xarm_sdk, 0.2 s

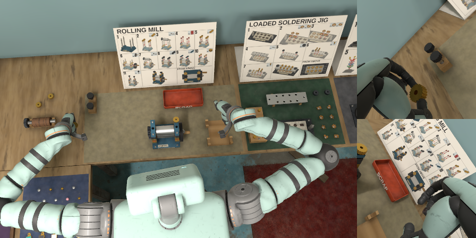R 412 -218 211, -1 -1 -100, 93 35 -1, 23, tips 13 15 90, 13 64 92, 5 37 62. L 445 366 122, 0 0 -100, -99 -11 0, 10, tips 14 -23 91, 15 -54 92, 5 -37 53. Base. Camera 19 -16 1364, 32 -3 -95, -8 -100 1
right.set_servo_cartesian([412.2, -218.0, 210.5, -179.5, 0.1, 110.8])
right.set_gripper_position(240)
right.move_thumb(13.5, 15.0, 90.4)
right.move_index(13.3, 64.0, 91.8)
right.move_middle(5.4, 36.8, 62.2)
left.set_servo_cartesian([444.9, 366.2, 122.2, -179.9, 0.1, -83.9])
left.set_gripper_position(107)
left.move_thumb(14.1, -22.7, 90.7)
left.move_index(14.6, -53.7, 91.9)
left.move_middle(5.4, -37.3, 53.0)
base.move(0.0, 0.0, 0.0)

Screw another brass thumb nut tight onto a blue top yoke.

right.set_servo_cartesian([412.3, -218.1, 210.5, -179.5, 0.1, 110.8])
right.set_gripper_position(239)
right.move_index(13.8, 64.3, 92.5)
right.move_middle(5.4, 37.1, 61.3)
left.set_servo_cartesian([433.4, 313.1, 130.7, -180.0, -0.4, -93.4])
left.set_gripper_position(0)
left.move_thumb(14.5, -30.6, 87.4)
left.move_index(16.8, -43.5, 87.4)
left.move_middle(5.4, -37.4, 52.9)
